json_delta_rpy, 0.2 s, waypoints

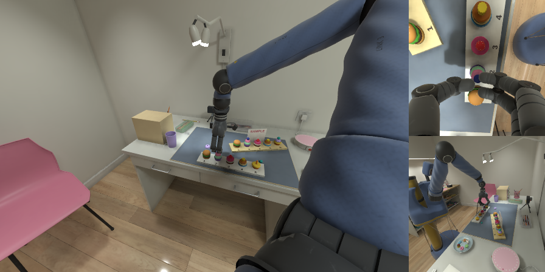R 555 -481 90, 0 0 -100, -57 82 0, 6, tips 0 -15 159, 15 13 160, -15 13 160. Base. Head -37 31. Camera 125 -61 534, 68 -52 -52, -60 -80 0

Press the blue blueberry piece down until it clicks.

{"arm": {"position": {"x": -0.1, "y": 0.1, "z": 0.1}, "grip": 0.00, "thumb": {"thumb_x": 0.0, "thumb_y": 4.0, "thumb_z": 0.0}, "index": {"index_x": 0.0, "index_y": -5.0, "index_z": 0.0}, "middle": {"middle_x": 0.0, "middle_y": -5.0, "middle_z": 0.0}}, "head": {"pan": 0.2, "tilt": 0.1}}
